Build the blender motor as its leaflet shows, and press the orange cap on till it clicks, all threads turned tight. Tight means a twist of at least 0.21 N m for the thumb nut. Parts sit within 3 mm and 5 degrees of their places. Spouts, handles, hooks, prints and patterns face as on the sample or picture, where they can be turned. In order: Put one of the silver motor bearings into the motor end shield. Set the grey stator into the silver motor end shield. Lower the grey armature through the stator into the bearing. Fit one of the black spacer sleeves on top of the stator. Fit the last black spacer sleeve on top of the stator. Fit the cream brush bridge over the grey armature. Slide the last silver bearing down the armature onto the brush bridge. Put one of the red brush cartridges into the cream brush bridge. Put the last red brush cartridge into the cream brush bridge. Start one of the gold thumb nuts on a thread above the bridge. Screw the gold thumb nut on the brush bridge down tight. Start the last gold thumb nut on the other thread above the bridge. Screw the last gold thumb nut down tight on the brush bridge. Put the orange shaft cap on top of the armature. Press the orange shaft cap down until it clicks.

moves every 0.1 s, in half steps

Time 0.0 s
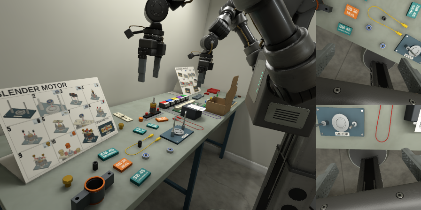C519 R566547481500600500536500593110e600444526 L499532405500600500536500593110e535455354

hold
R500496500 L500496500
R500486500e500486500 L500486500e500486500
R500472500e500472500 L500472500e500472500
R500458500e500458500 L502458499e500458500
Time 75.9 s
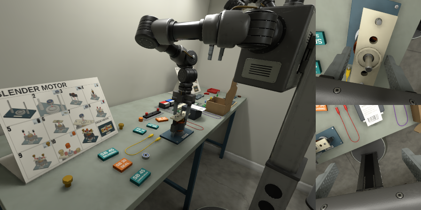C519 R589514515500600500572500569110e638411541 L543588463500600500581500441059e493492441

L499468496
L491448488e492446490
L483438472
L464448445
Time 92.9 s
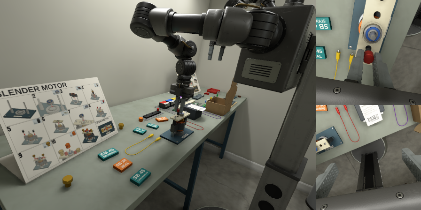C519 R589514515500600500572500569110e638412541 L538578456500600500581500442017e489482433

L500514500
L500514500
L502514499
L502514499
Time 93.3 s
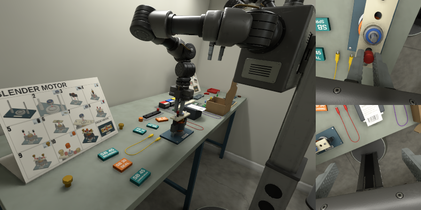C519 R589514515500600500572500569110e638412541 L538581456500600500581500442017e489485433

L500510500
hold
hold
L500512500
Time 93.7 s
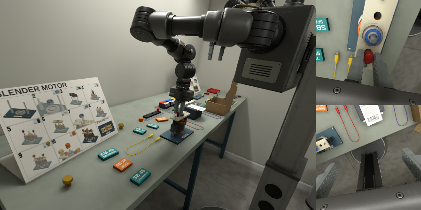C519 R589514515500600500572500569110e638412541 L539582456500600500581500442017e489486433

L500520500
L500526500
L500524500
L500518500
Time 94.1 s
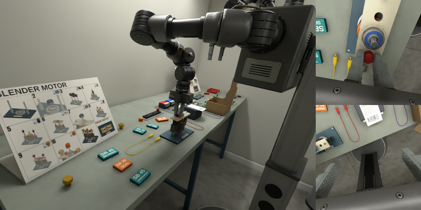C519 R589514515500600500572500569110e638412541 L539585456500600500581500442017e489489433

hold
L500506500
L498502501
L498500501
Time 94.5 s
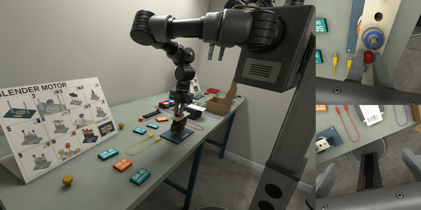C519 R589514515500600500572500569110e638412541 L539585456500600500581500442017e489489433

hold
hold
hold
L500500500500500500514
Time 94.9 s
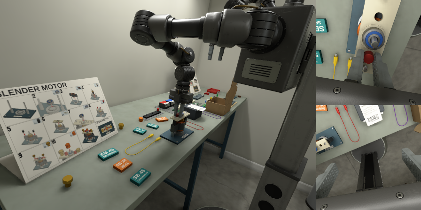C519 R589514515500600500572500569110e638412541 L538585456500600500581500442017e489489433

hold
hold
hold
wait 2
L502486499500500500507
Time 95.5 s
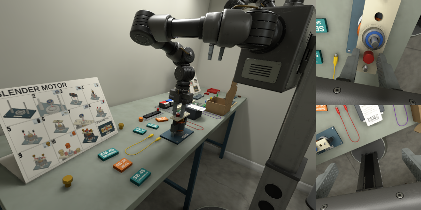C519 R589514515500600500572500569110e638412541 L538585456500600500581500442031e489489433

L501470502e498466505
L497446514
L491432531
L482440563
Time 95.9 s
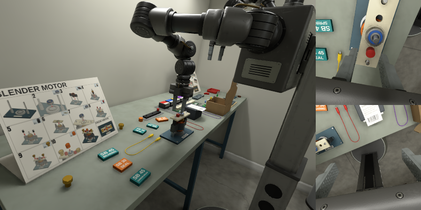C519 R589514515500600500572500569110e638412541 L538576459500600500581500442038e489480434

L473458590
L466484610
L462502618e527496552
L464518617e529508557
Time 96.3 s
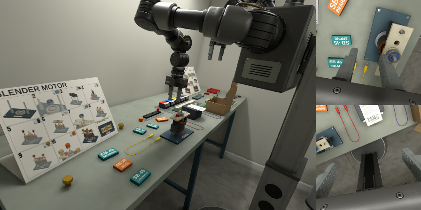C519 R589514515500600500572500569110e638412541 L532571478501600500581499442038e493475440

L465524619e533514562
L466530616e539522566
L465534614
L466538612
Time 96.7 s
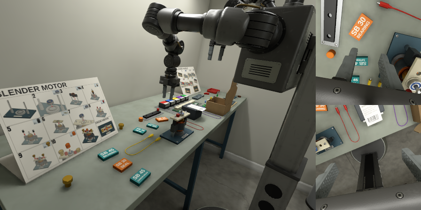C519 R589514515500600500572500569110e638412541 L525577501501600499581499442038e500478453

L464542613
L466550610
L466558606
L471566591
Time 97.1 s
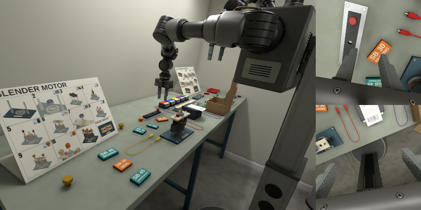C519 R589514515500600500572500569110e638412541 L518586522501600499581499442038e513487468

L478570575
L487560548
L492546524
L496526506
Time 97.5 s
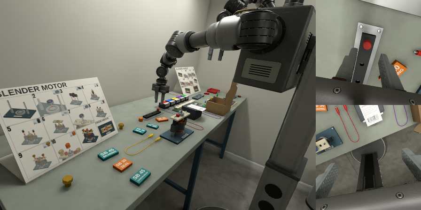C519 R589514515500600500572500569110e638412541 L515597533501600500581499442038e529500478

L497512499
L497502499501500502500
hold
hold
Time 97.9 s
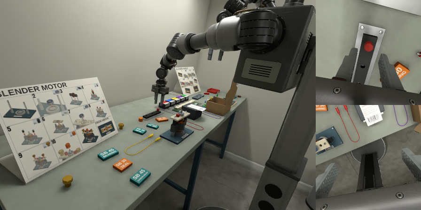C519 R589514515500600500572500569110e638412541 L515598533500600500581500442038e529501478

hold
L502510499
L502522499
L502538499
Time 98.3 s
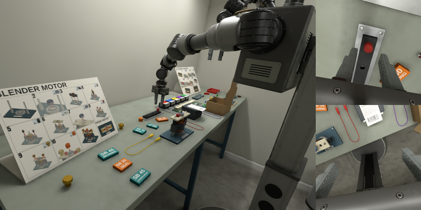C519 R589514515500600500572500569110e638412541 L515600533500600500581500442038e531503479

L500544500
L500542500
L501530502
L500516500
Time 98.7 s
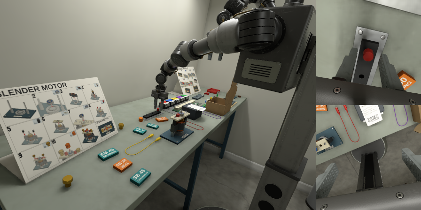C519 R589514515500600500572500569110e639412541 L515608533500600500581500442038e537510480

L500506500
hold
hold
hold
L500498500500500500462
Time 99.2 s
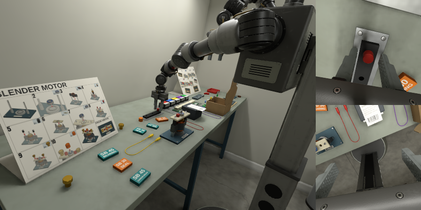C519 R589514515500600500572500569110e638412541 L515608533500600500581500442038e538511480

hold
hold
hold
hold
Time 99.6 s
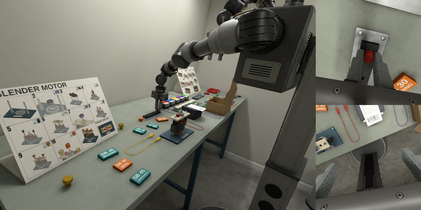C519 R589514515500600500572500569110e638412541 L515608533500600500581500442017e538511480

hold
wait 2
L500488500
L501472497
L502448493
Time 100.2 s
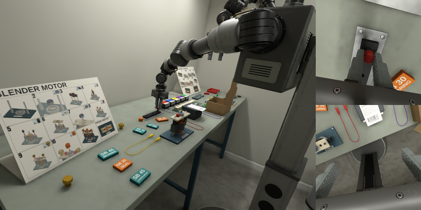C519 R589514515500600500572500569110e638412541 L515605533500600500581500442017e535509480

L508432482e421422475
L520422458e400416453
L536422432
L546428413
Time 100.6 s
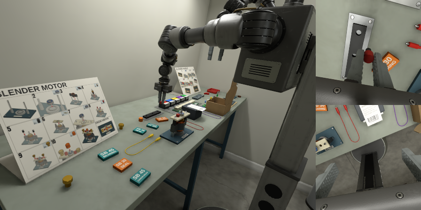C519 R589514515500600500572500569110e638412541 L520591524499600501581501442017e518494471

L549438406
L550448401
L551454401e448468443
L553458398e456470448
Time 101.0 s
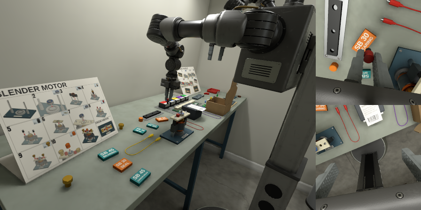C519 R589514515500600500572500569110e638412541 L529580505500600501581501441017e504486458

L553460398e465470454
L554464395e475466463
L554468395e482468471
L555474393e487470477
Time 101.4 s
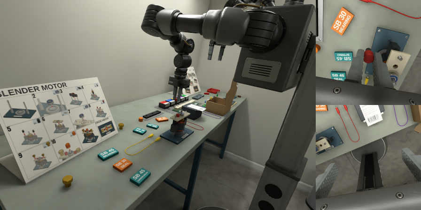C519 R589514515500600500572500569110e638411541 L539573486500600501581501441017e498479450

L554486395e496470489
L545504412e505486502
L535526430e502510506
L523536459e503532507
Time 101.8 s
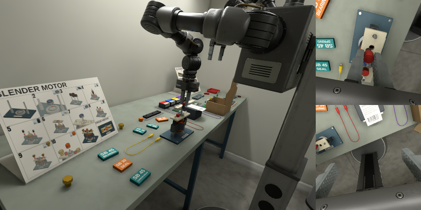C519 R589514515500600500572500569110e639412541 L547573471500600501581501441017e497477449

L509534484
L500522496
hold
L502502499
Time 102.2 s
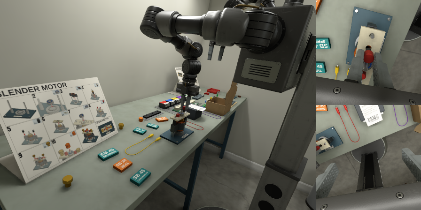C519 R589514515500600500572500569110e638412541 L547578469500600500581500442017e497481449

hold
hold
hold
L498506501
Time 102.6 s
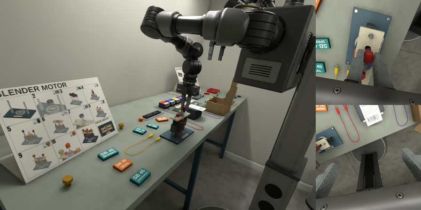C519 R589514515500600500572500569110e638412541 L548578469500600500581500442017e498481450

L498512501
L500514500
L501512502
L501514502
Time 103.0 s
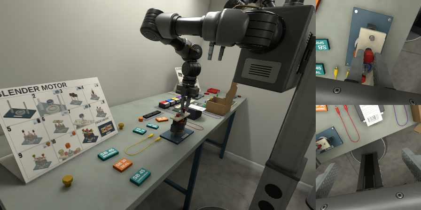C519 R589514515500600500572500569110e638412541 L548581469500600500581500442017e498483450

L500516500
hold
L500508500
hold
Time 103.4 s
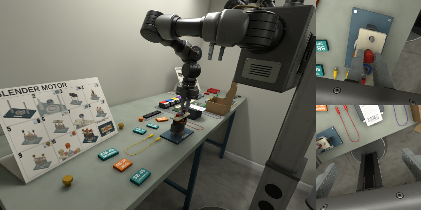C519 R589514515500600500572500569110e638412541 L548582469500600500581500441017e498485450

hold
L500510500
L500518500
L500524500
L500524500
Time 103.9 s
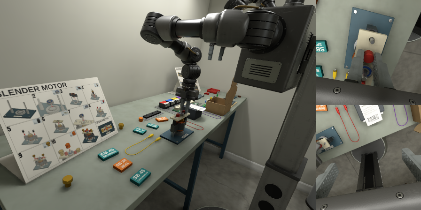C519 R589514515500600500572500569110e638412541 L548584469500600500581500442017e498487450

L500518500
hold
L498508501
L498504501
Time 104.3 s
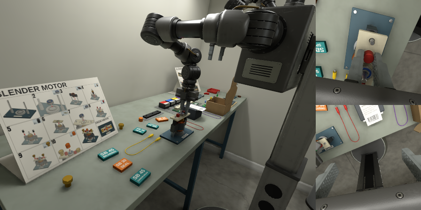C519 R589514515500600500572500569110e638412541 L548585469500600500581500442017e498488450

L498502501
hold
hold
L500502500501500502514
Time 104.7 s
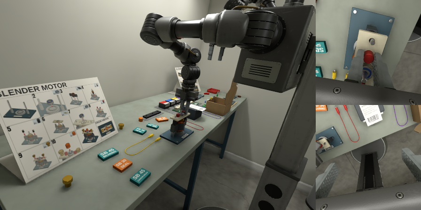C519 R589514515500600500572500569110e638412541 L548585469500600500581500442017e498488450

hold
hold
hold
hold
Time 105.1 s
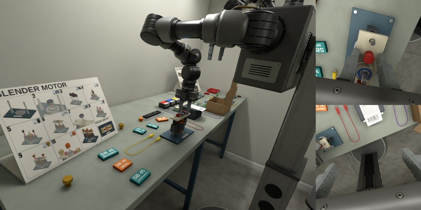C519 R589514515500600500572500569110e638412541 L548585469500600500581500442031e498488450

hold
L500486500500500500517
L497470499
L485448499
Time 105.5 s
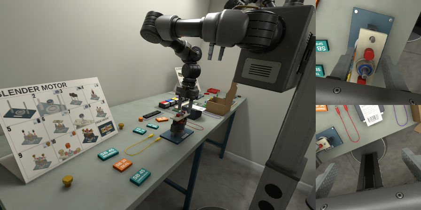C519 R589514515500600500572500569110e638412541 L547582469500600500581500442048e498486450

L469438497
L436448495
L406470491e457462412
L386496489e458484403
